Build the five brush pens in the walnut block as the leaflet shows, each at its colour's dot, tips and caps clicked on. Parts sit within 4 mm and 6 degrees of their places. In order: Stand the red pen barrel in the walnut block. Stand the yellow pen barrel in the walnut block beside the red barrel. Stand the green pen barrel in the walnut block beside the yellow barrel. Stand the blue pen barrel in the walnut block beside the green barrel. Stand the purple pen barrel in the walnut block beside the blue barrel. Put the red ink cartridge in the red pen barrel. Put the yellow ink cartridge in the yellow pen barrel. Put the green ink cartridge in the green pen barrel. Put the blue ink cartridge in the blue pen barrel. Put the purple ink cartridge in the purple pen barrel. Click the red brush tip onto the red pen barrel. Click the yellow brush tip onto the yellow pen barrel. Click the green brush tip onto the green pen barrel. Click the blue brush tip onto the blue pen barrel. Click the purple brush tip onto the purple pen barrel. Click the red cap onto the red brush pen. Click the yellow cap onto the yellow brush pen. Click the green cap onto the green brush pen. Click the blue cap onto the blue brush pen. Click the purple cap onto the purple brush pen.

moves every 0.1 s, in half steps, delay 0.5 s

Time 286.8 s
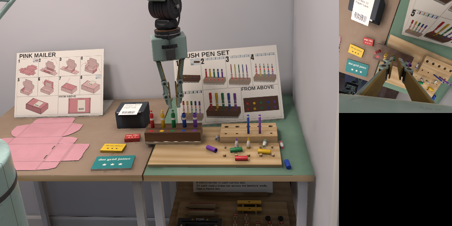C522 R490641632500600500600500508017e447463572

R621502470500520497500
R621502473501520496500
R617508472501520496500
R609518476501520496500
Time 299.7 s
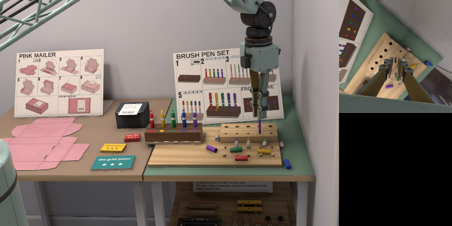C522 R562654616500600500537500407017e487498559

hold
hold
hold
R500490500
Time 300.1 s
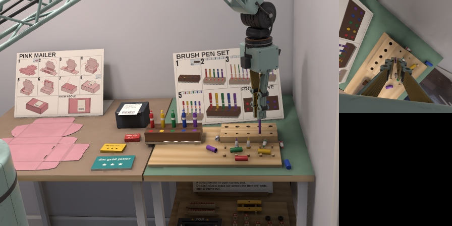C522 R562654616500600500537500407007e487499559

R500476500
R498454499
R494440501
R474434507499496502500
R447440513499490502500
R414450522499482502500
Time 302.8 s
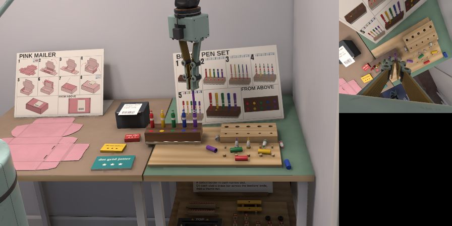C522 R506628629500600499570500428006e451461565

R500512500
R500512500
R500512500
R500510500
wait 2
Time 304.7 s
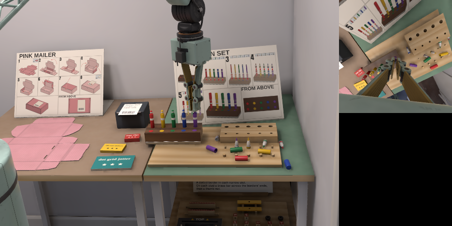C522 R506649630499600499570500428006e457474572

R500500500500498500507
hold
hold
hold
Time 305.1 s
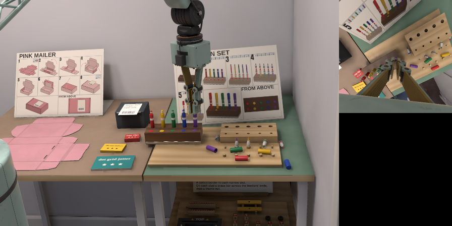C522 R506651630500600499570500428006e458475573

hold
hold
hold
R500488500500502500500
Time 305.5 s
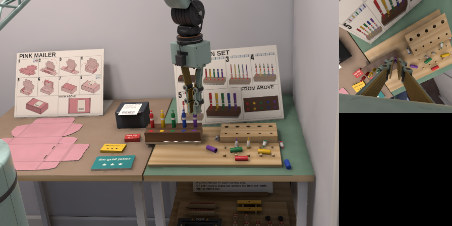C522 R506651630500600499570500429013e458475573

R503472500500504500537
R518448494500510500500
R539438488501518498500
R573448478501526498500
R602468468500532500500
R627488460500536500500
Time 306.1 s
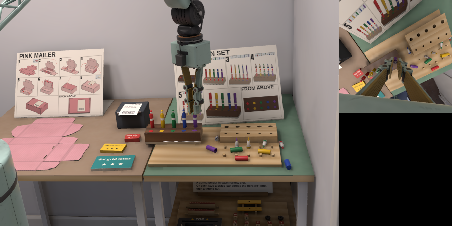C522 R506649630500600499570500428013e457473572

R635498456500538497500
R635502456501536496500
R638502456501536496500
R636502455501536496500
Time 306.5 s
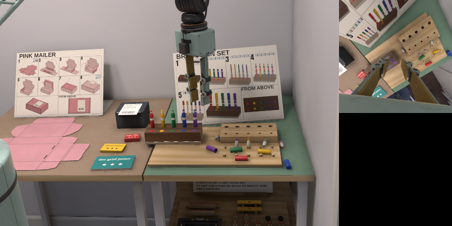C522 R513639627501600500561499421051e458469567

R635506456499538494500
R621524460501538493500
R606546466501536493500
R580584473501536493500
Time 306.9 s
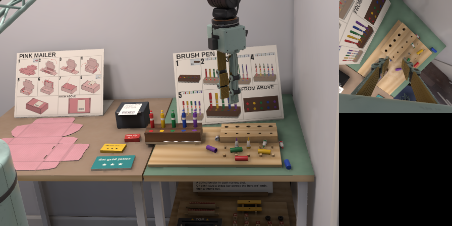C522 R540637619501600500539499408050e472476559

R558612483501536493500
R539622488501532493500
R530610491502526491500
R518580494502516491500
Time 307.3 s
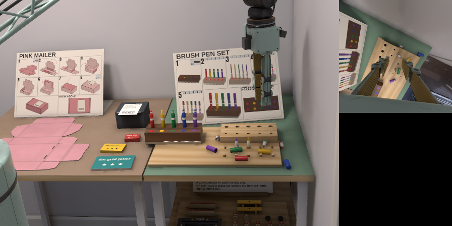C522 R569640609501600499510499400050e489492552

R507550498501508493500
R502522501
R502510501
R500506500501500498500
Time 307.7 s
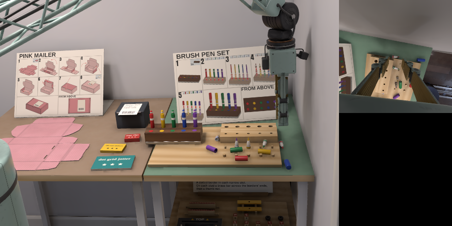C522 R581661605502600498486499401050e498512553

hold
hold
hold
hold
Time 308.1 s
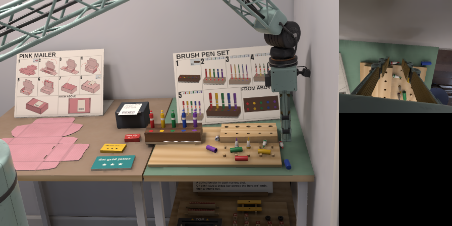C522 R583670605505600498480499402050e499516553

hold
hold
R500506500500496500500
R501514498500494500500
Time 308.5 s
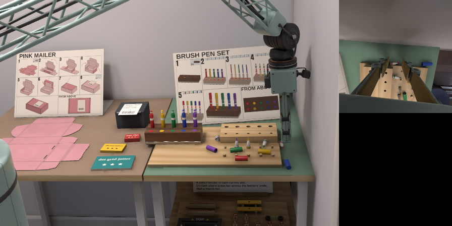C522 R582670605505600499480500402050e499516553

R501526498500494500500
R501532498500496500500
R500530500
R500520500
R502510501
R500506500
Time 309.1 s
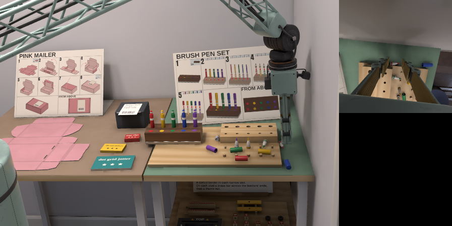C522 R583673605505600499483500401050e499518553

R500504500
R500502500500500500489
hold
hold
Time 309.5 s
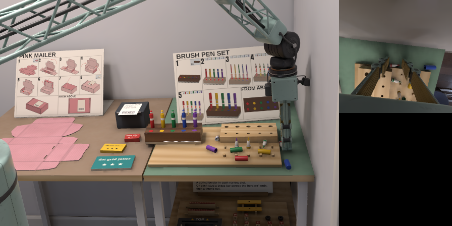C522 R583677605505600499484500401050e500521554

R498500499
hold
hold
R500490500
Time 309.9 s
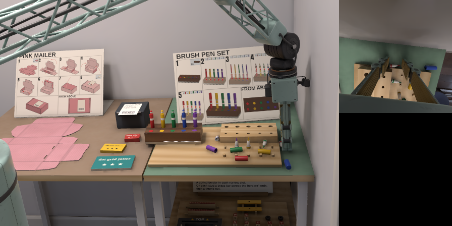C522 R583678605505600499484500401050e500522554

R500478500
R500454500500498500500
R497436500500496500500
R483430496500488500500
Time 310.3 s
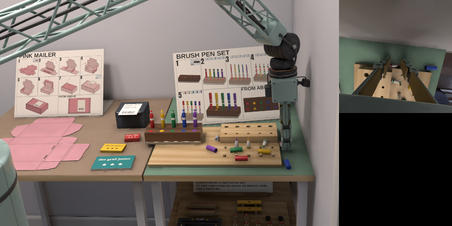C522 R583678605505600499484500401042e500522554

R464440491499480502500
R437460485499470502500
R414478478499462502500
R395492473499456502500
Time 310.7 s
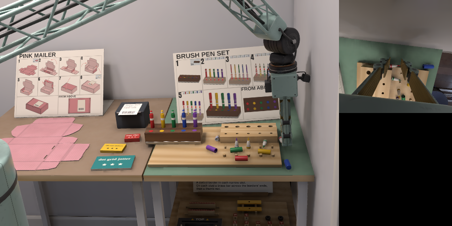C522 R583672605506600499485500401042e499518553

R386496468497452503500
R382500467497450503500
R380500466498450506500
R377500466498450506500
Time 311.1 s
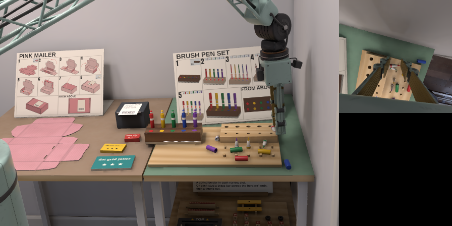C522 R574661602506600501501501400042e495503552

R380504466498450506500
R391520469496450505500
R411538476496454505500
R439558483498462506500
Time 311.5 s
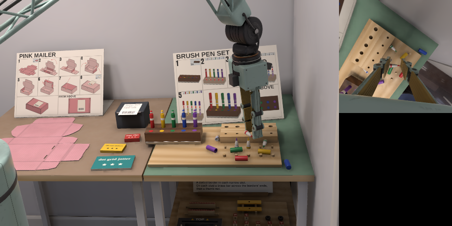C522 R547661595507600503539500408042e484482551

R465564489498472506500
R487552494
R496530499500494503500
R500512500
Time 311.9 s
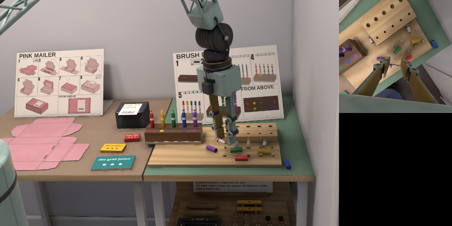C522 R525664589506600504569499427042e478475552

R501506498500500500507
hold
hold
hold
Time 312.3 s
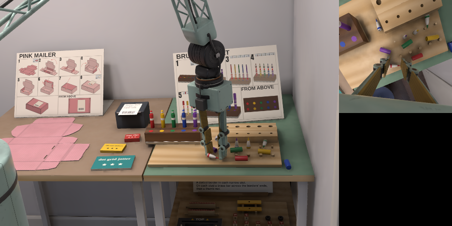C522 R520674588504600504577500437042e480481555

hold
hold
R500492500
R500482500502498501474
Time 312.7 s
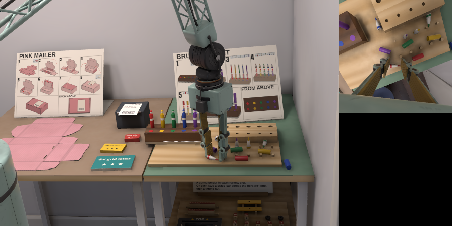C522 R520675588503600504578500437049e481482555

R497474500503492503500
R497476500506486502500
R497484500509480502500
R498490499512476502500
R500494497513474503500
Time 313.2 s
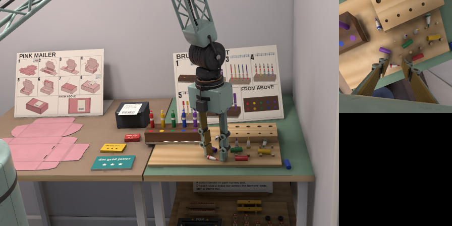C522 R520674588503600504578500437049e481482555

R500496497515474504500
R498496499515472504500
R500496500515470504500
R500494500515468504500
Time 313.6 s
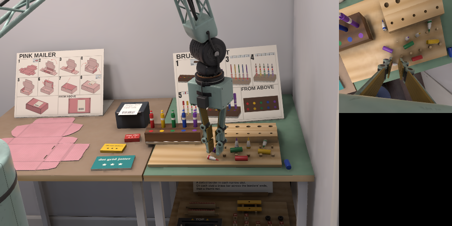C522 R520670587501599510586504448023e481477551

R500494497517464504500
R497494500522460505500
R498492499525456505500
R498492499525452505500
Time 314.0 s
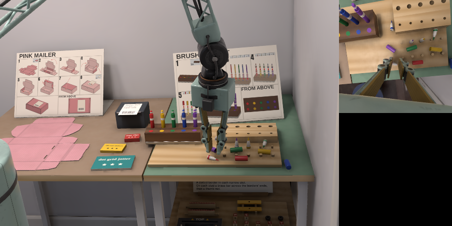C522 R519669587497598519594510467023e484477545

R497492497526450506500
R497494500526450506500
R497494497525450508500
R496492499525450508500
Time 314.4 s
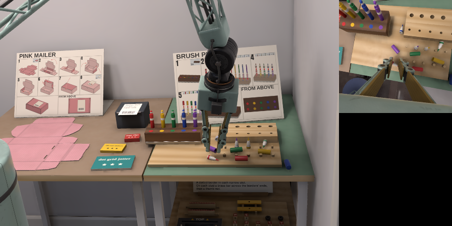C522 R519668587489596528599514491023e488478541

R495494496526450506500
R495496496526450506500
R495492496525450505500
R497494495523452506500
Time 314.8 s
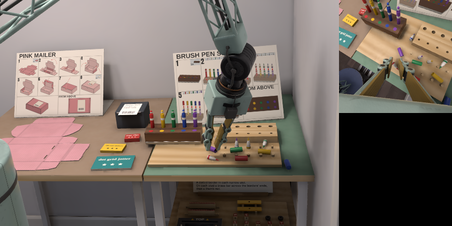C522 R518666587473589537593514533023e496484533

R497498495521456507500
R495506496518462507500
R497512497512474505500
R498516499507486504500
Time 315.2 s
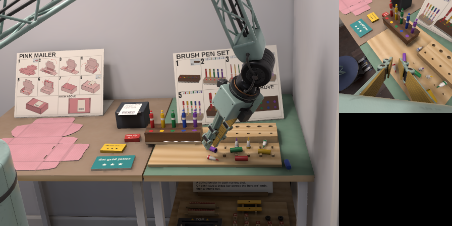C522 R518664587459582539578509562023e501490530

R500512500504496501500
R500508500
R498504499
hold
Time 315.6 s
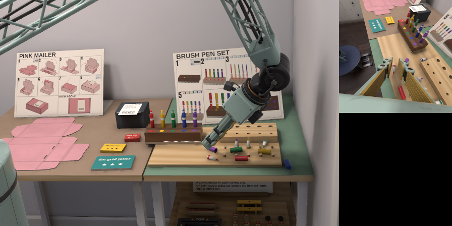C522 R517664586445576535555502583023e506499529

hold
hold
hold
hold
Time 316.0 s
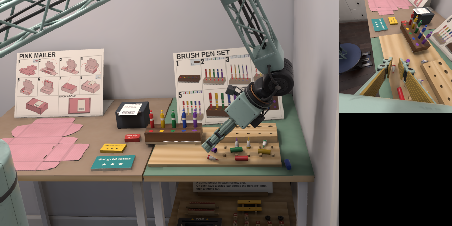C522 R517666586443574535552500585023e507504530

hold
R498508499
R497514500
R497524500
R500530500
R500530500
R500522500
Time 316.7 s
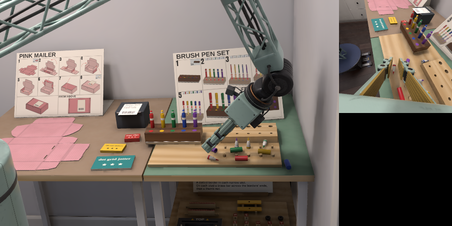C522 R517666586443574535553500585023e507504530

R500512500
R501506498
hold
R500500500
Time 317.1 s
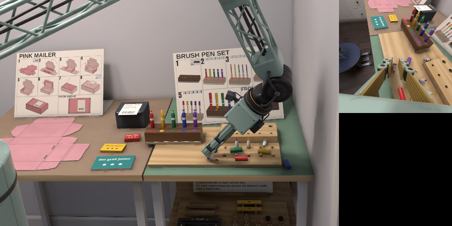C522 R517672586443574535552500585023e508507530

R500500500500500500477
hold
hold
hold
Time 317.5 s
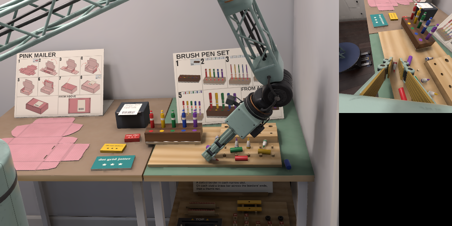C522 R517674585443574535553500585023e509510531

hold
hold
hold
hold
R500490500
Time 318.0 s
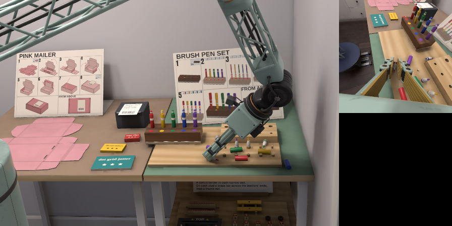C522 R517674585443574535552500585013e509510531

R499474502497500497500
R496448505492502491500
R492428506484502484500
R490414510477504478500
R488412511470504473500
R484412516466504469500
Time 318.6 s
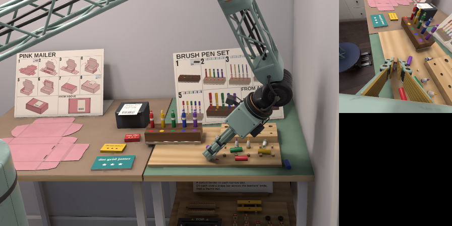C522 R517673585443574535553500585012e509510531

R477414522463504464500
R466426532461506462500
R456450544463506464500
R451474553466504466500
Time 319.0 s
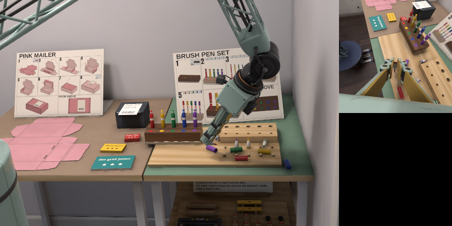C522 R515656587456585527557503582012e496484534

R446492559469504469500
R442496561470506470500
R442500561471506469500
R442502561473504470500
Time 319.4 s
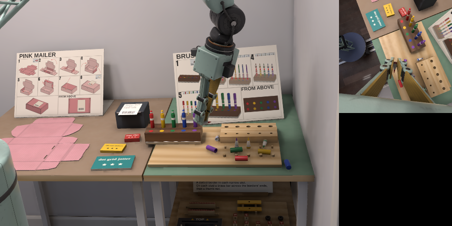C522 R510642592476597510562506578012e478466542

R439502564471504469500
R437502567468506466500
R434502570467508465500
R432502573465506461500
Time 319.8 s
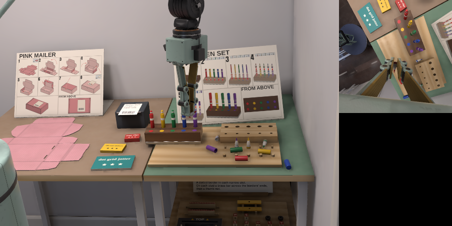C522 R497640604499599488567509574012e453460563

R430500575464506459500
R426502577465506458500
R428506575465506458500
R436518564467506462500
